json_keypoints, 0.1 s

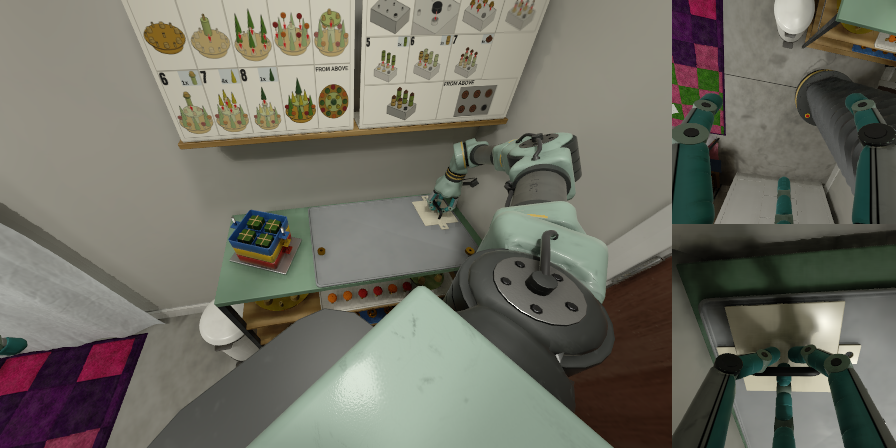R 322 -749 34, 6 -4 -100, -45 89 -6, 11, tips 0 -14 146, 12 7 146, -11 7 146. L 369 287 336, 0 0 -100, 19 -98 0, 142, tips 0 82 147, 71 -41 147, -71 -41 147. Base. Head -39 48. Camera 85 -51 633, 52 -42 -74, -63 -78 0
{"right": {"points": [315.0, -743.9, 153.3, 329.1, -762.5, 34.5, 315.0, -734.5, 32.6], "thumb": [0.0, -13.7, 145.9], "index": [12.2, 6.9, 145.6], "middle": [-11.5, 6.5, 145.8]}, "left": {"points": [369.0, 286.8, 456.4, 384.1, 207.0, 336.5, 353.6, 366.2, 336.3], "thumb": [0.0, 82.0, 146.6], "index": [71.1, -41.0, 146.5], "middle": [-71.1, -41.0, 146.5]}, "base": [0.0, 0.0, 0.000], "head": [-0.684, 0.837]}

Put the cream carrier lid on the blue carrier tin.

{"right": {"points": [315.2, -744.1, 153.3, 328.3, -761.0, 34.4, 316.0, -736.3, 32.7], "thumb": [0.0, -14.7, 145.9], "index": [13.2, 6.9, 145.6], "middle": [-11.5, 6.5, 146.8]}, "left": {"points": [369.5, 287.0, 456.3, 384.5, 207.0, 336.5, 353.9, 366.2, 336.1]}, "base": [-0.1, 0.0, 0.000]}
